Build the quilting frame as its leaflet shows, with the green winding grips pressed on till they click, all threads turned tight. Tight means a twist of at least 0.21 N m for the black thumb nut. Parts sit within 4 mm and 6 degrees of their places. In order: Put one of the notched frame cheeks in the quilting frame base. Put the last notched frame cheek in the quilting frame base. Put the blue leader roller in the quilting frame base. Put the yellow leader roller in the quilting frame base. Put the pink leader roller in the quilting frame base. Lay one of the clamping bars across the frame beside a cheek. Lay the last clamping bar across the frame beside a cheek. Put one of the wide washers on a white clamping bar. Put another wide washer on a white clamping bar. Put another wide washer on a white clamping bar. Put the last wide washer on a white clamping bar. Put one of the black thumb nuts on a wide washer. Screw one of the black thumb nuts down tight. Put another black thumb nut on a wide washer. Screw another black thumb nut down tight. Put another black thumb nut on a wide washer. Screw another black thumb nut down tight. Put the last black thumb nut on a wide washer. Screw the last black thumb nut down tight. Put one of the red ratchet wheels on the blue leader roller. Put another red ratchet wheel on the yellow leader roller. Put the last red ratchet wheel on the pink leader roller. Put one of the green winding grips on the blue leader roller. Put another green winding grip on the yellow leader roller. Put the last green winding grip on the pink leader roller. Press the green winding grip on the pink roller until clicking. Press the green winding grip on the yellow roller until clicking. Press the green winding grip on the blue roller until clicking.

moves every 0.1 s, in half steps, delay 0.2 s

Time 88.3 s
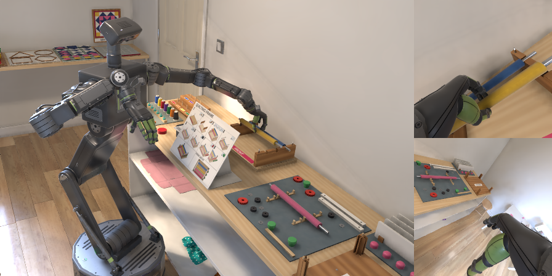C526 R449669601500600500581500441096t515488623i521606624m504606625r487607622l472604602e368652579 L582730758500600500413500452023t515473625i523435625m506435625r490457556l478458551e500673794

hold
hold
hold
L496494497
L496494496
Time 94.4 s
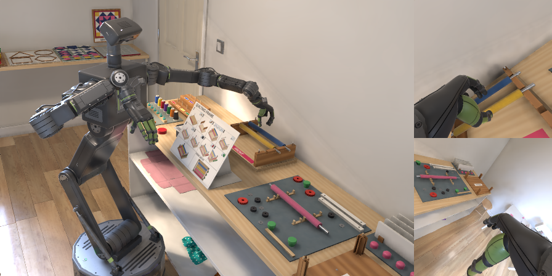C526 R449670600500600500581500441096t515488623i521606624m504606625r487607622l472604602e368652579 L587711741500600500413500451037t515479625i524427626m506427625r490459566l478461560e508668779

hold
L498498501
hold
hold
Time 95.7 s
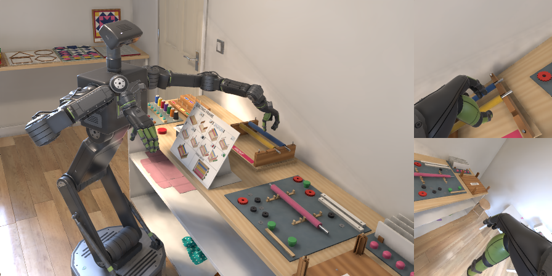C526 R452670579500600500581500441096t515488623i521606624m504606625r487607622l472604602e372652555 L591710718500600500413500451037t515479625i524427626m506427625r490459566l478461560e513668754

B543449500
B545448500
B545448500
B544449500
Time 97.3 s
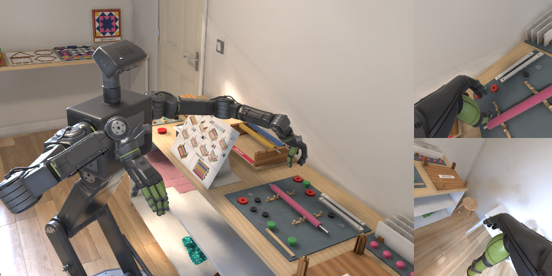C526 R467670496500600500581500442096t515488623i521606624m504606625r487607622l472604602e386652476 L605710636500600501413501451037t515479625i524427626m506427625r490459566l478461560e526668676

hold
hold
hold
hold
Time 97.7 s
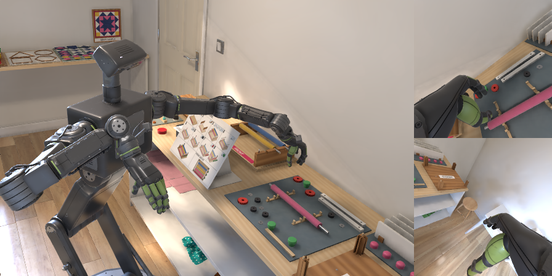C526 R467669497500600500581500442096t515488623i521606624m504606625r487607622l472604602e386652476 L606711637500600500413500451037t515479625i524427626m506427625r490459566l478461560e526668676

hold
hold
L502520490
L506546477
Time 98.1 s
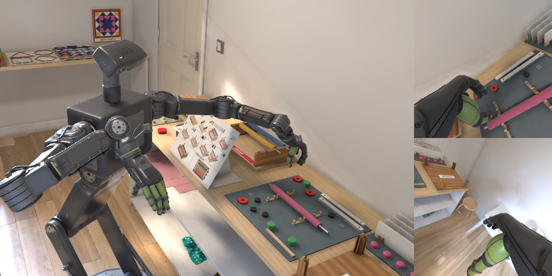C526 R467669497500600500581500442096t515488623i521606624m504606625r487607622l472604602e386652476 L606710637500600500413500451037t515479625i524427626m506427625r490459566l478461560e526668676

L510572466
L512590461500502500500
L512598456
L512592456499502498500
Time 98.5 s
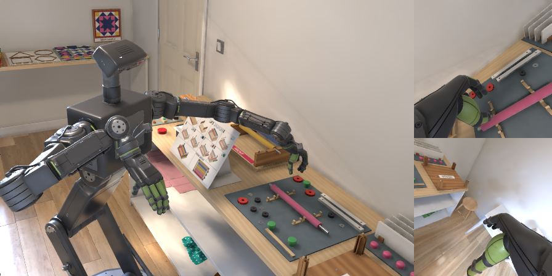C526 R467669497500600500581500442096t515488623i521606624m504606625r487607622l472604602e386652476 L607720633500600500413500451037t515479625i524427626m506427625r490459566l478461560e527672671

L507572470
L504550485
L500524496
hold
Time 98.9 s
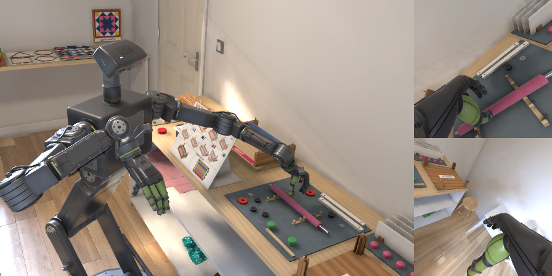C526 R467670497500600500581500442096t515488623i521606624m504606625r487607622l472604602e386652476 L610741624500600500412500452037t515479625i524427626m506427625r490459566l478461560e527682658

L499498503
hold
hold
L498512501
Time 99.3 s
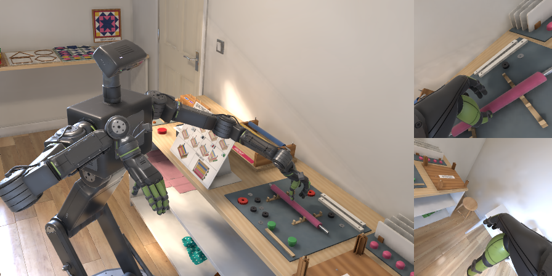C526 R467669497500600500581500442096t515488623i521606624m504606625r487607622l472604602e386652476 L611743623500600500412500452037t515479625i524427626m506427625r490459566l478461560e527682657

L498526501e500504487
L496530502
L498526501498500501500
L496526502
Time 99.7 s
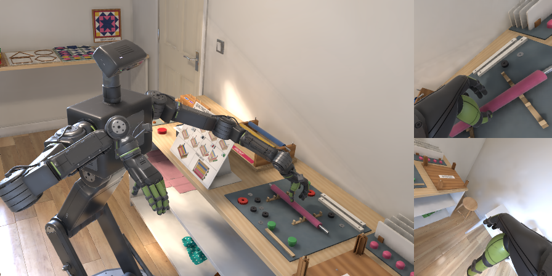C526 R467669497500600500581500442096t515488623i521606624m504606625r487607622l472604602e386652476 L611747624500600500412500452037t515479625i524427626m506427625r490459566l478461560e527683656

L496522502500500500500
L496512502
hold
hold
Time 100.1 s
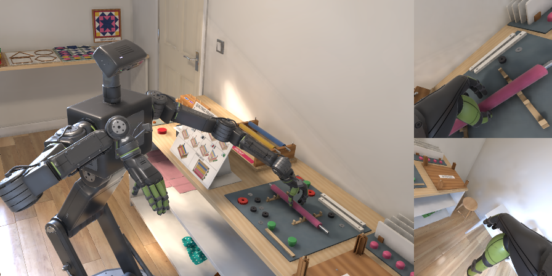C526 R467669497500600500581500442096t515488623i521606624m504606625r487607622l472604602e386652476 L610753624500600500412500452037t515479625i524427626m506427625r490459566l478461560e527685654

Lt500493500i500507500m500505500
L496498500
L495498498t500493500i500507500m500505500
Lt500499500i500507500m500505500
L496496500t500500499i500502499m500505500
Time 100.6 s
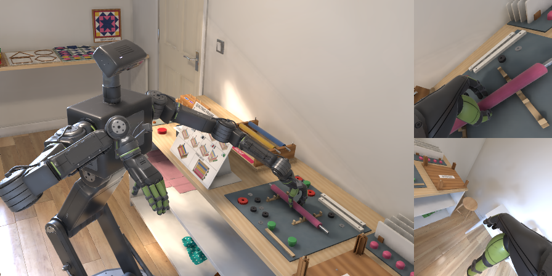C526 R467669497500600500581500442096t515488623i521606624m504606625r487607622l472604602e386652476 L610753623500600500412500452027t515474625i524433626m506431625r490459566l478461560e526685654

Lm500505500
Lt500492498i499505498m500502499
Lt501487497i499508498m500504497r500500497l501500498
Lt501483496i498510498m500506497
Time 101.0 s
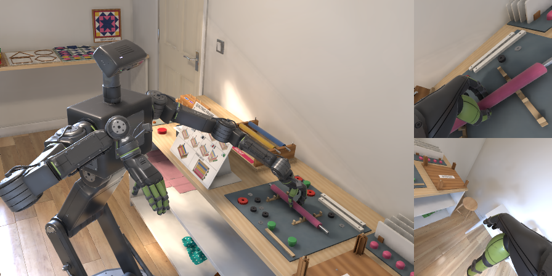C526 R467669497500600500581500442096t515488623i521606624m504606625r487607622l472604602e386652476 L610753623500600500412500452025t515474624i524434625m506434626r490459566l478461560e526685655

Li498510498r500500497l501500497
L498498501r500500497l501500497
Li499511497m499507497
Lr500500497l500500498
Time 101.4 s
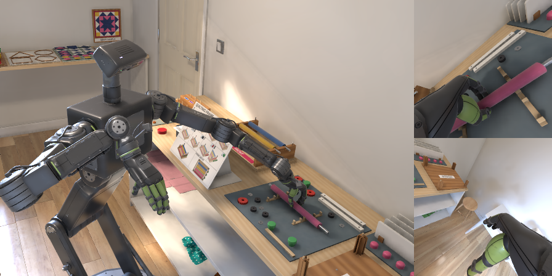C526 R467669497500600500581500442096t515488623i521606624m504606625r487607622l472604602e386652476 L610753623500600500412500452022t515471624i524434626m507434625r490459563l479461557e526685654

Lr500500497l500500498
hold
L498496501m500506498r500499497l500499498
L498476501
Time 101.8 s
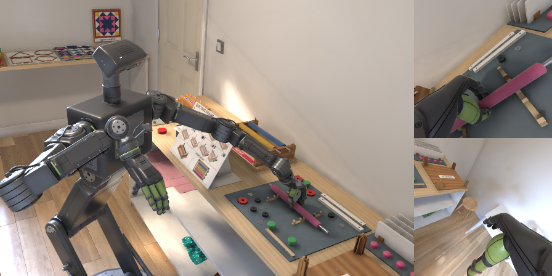C526 R467669497500600500581500442096t515488623i521606624m504606625r487607622l472604602e386652476 L610753623500600500412500452022t515471624i525435626m506435625r490460559l479461554e527685654

L498454501
L496436502t501489497r500499498l500499499
L495428504i499501500m500501500r500499499
L488412512t500498500i500501500m500501500r500499499l500499499
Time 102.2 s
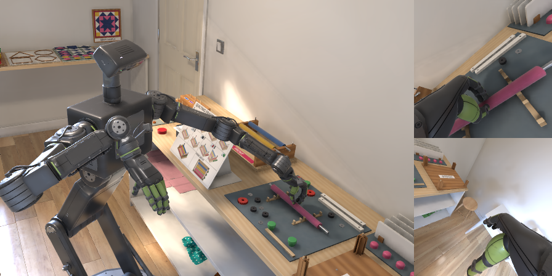C526 R467670497500600500581500442096t515488623i521606624m504606625r487607622l472604602e386652476 L610747623500600500412500452002t516459621i523444623m506440623r490459557l479460552e527682658

L482422518t499506503i501498502m500500502r500502510l501502508
L488456512t499505503i501499502
L495488504t499504503i501500502m500501502
Lt500499502i500503501m500503501l500500502
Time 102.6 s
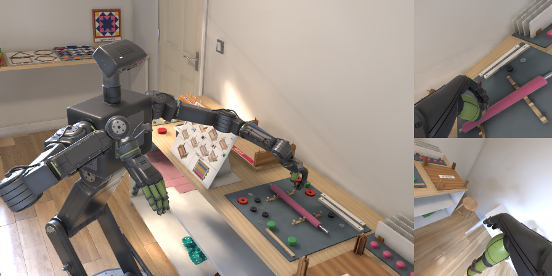C526 R467669497500600500581500442096t515488623i521606624m504606625r487607622l472604602e386652476 L608731625500600500412500452003t516460622i523444624m506440624r490460561l479461555e528677665

Lt500497500i500505500m500504500
Lt500497500m500502500
L501514497t500515500i500485500m500488500
L508540494t500519500i501479500m500483500
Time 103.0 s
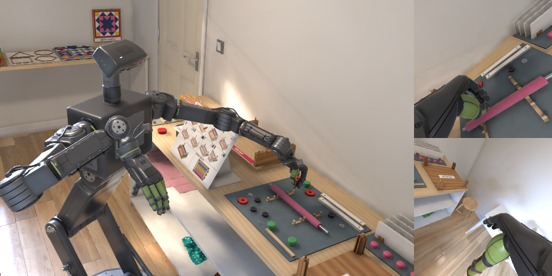C526 R467670497500600500581500442096t515488623i521606624m504606625r487607622l472604602e386652476 L608731625500600500412500452001t515460624i524447626m506443625r490460566l479461560e528677665

L513556489i500482500
L511558490
L505540496
L500516500
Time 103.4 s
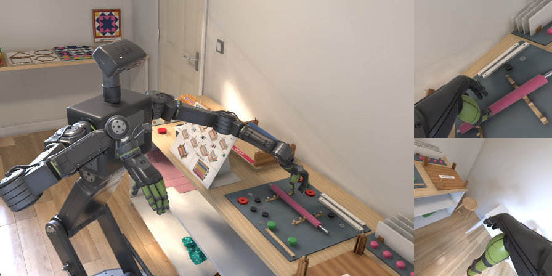C526 R467669497500600500581500442096t515488623i521606624m504606625r487607622l472604602e386652476 L610740624500600500412499452035t515477624i524428626m506428625r490460566l479461560e527682658

Lt500501500
hold
hold
hold
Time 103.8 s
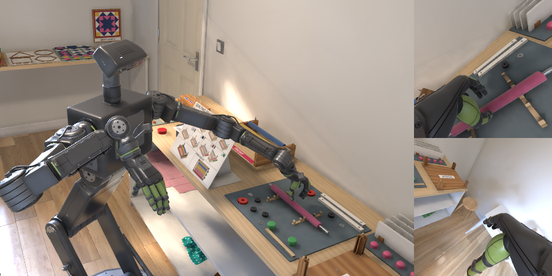C526 R467669497500600500581500442096t515488623i521606624m504606625r487607622l472604602e386652476 L610744623500600500412500452037t515479624i524427626m506427625r490460566l479461560e527683657

hold
L499498503
hold
hold
hold
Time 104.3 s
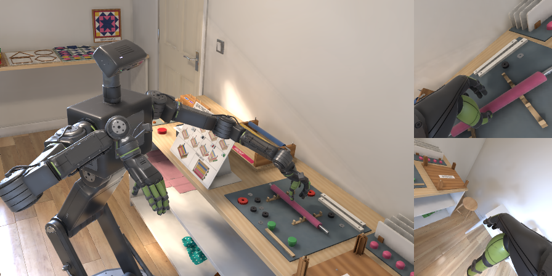C526 R467669497500600500581500442096t515488623i521606624m504606625r487607622l472604602e386652476 L611744623500600500412500452037t515479624i524427626m506427625r490460566l479461560e527683657

L498512501
L497528499502500499500
L497534499
L497530499
L498524501
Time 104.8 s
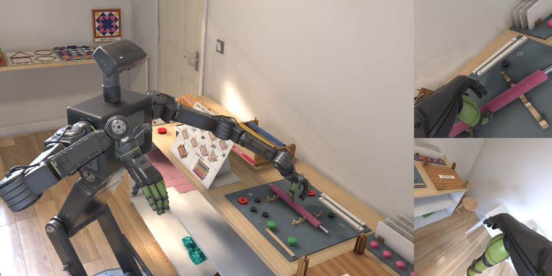C526 R467669497500600500581500442096t515488623i521606624m504606625r487607622l472604602e386652476 L611748623500600501412500452037t515479624i524427626m506427625r490460566l479461560e527685655

L496520502
L496510502
hold
L499498503
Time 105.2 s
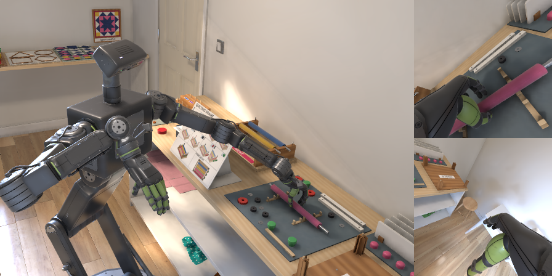C526 R467669497500600500581500442096t515488623i521606624m504606625r487607622l472604602e386652476 L610753623500600501412500452037t515479624i524427626m506427625r490460566l479461560e526687653

hold
hold
Lt500495500i500506500m500505500
hold
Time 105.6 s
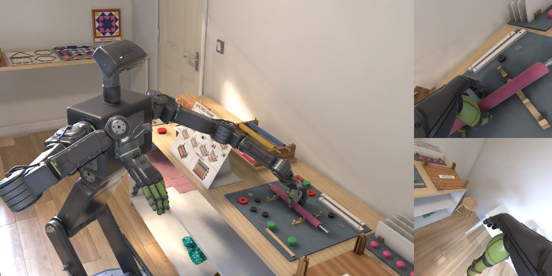C526 R467669497500600500581500442096t515488623i521606624m504606625r487607622l472604602e386652476 L611754623500600501412500452037t515479624i524427626m506427625r490460566l479461560e526687653

Lt500495500i500506500
Lt500501500i500507500m500505500
Li500506500m500505500
Li500502499
